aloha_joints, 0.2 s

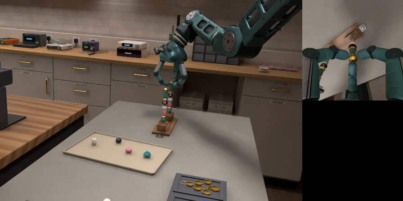R joints 63 40 66 39 -96 109, 374 -437 1018, -1 0 -100, -97 -26 1, 19, tips 0 -18 136, 16 9 137, -16 9 137. Torso joints 811. Camera 377 664 1265, 6 -96 -27, -99 -8 6
[1.106, 0.704, 1.158, 0.677, -1.670, 1.910, 0.13, 0.000, -0.018, 0.136, 0.016, 0.009, 0.137, -0.016, 0.009, 0.137, 0.811]

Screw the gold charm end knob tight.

[1.103, 0.843, 0.882, 0.694, -1.865, 1.457, 0.13, 0.000, -0.018, 0.136, 0.016, 0.009, 0.137, -0.016, 0.009, 0.137, 0.811]
